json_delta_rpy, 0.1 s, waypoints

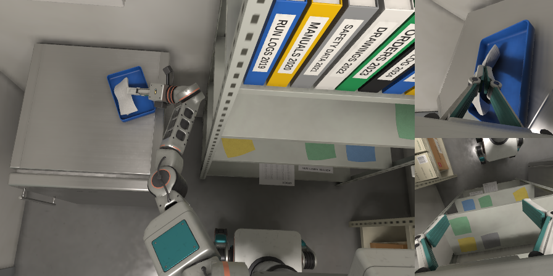R 364 -208 539, 0 0 -100, 0 100 0, 144. L 722 604 54, 22 86 -46, 21 -50 -84, 2. Camera 212 372 1258, 27 -5 -96, 4 -100 6

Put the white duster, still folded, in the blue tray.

{"right": {"position": {"x": 0.5, "y": 0.2, "z": 0.3}, "rotation": {"roll": 0.0, "pitch": 0.0, "yaw": -0.1}}, "left": {"position": {"x": 4.7, "y": -9.2, "z": -2.1}, "rotation": {"roll": -0.8, "pitch": -0.9, "yaw": -0.4}, "grip": 0.00}}
